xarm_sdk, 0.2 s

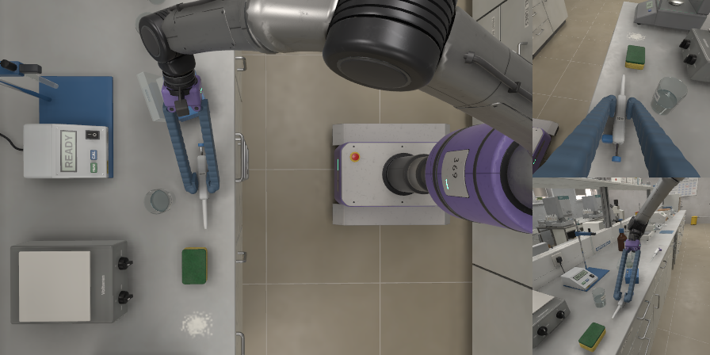R 820 22 42, -3 69 -73, 100 4 0, 25. Camera 670 3 1028, -2 1 -100, -100 0 2
arm.set_servo_cartesian([820.3, 21.7, 42.2, -179.6, -43.5, 91.9])
arm.set_gripper_position(110)

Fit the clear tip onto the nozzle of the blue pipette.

arm.set_servo_cartesian([820.7, 19.7, 66.8, -179.9, -42.9, 92.4])
arm.set_gripper_position(4)
